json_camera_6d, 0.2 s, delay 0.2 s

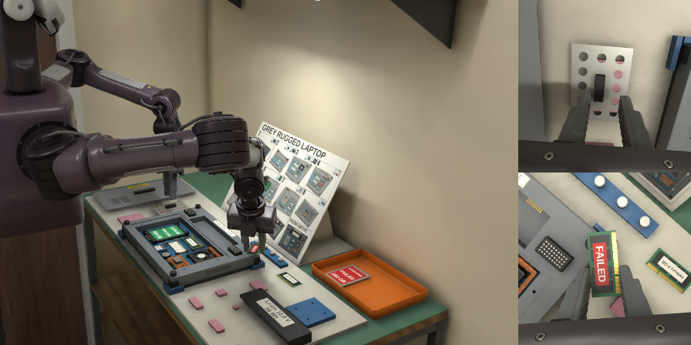R -12 183 1468, 6 78 62, 97 9 -20, 29. L -269 64 1813, -1 93 36, 52 31 -79, 28. Base. Camera 1564, 1 -93 -36
{"right": {"position": [-0.012, 0.183, 1.468], "rotation": [0.217, -0.615, 0.758, 0.975, 0.092, -0.204], "gripper": 0.029}, "left": {"position": [-0.269, 0.064, 1.813], "rotation": [0.854, -0.177, 0.490, 0.520, 0.312, -0.795], "gripper": 0.028}, "base": [0.000, 0.000, 0.000]}

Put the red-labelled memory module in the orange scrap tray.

{"right": {"position": [0.060, 0.195, 1.444], "rotation": [0.455, -0.596, 0.661, 0.876, 0.166, -0.453], "gripper": 0.000}, "left": {"position": [-0.268, 0.063, 1.814], "rotation": [0.853, -0.180, 0.490, 0.522, 0.316, -0.793], "gripper": 0.028}, "base": [0.000, 0.000, 0.000]}
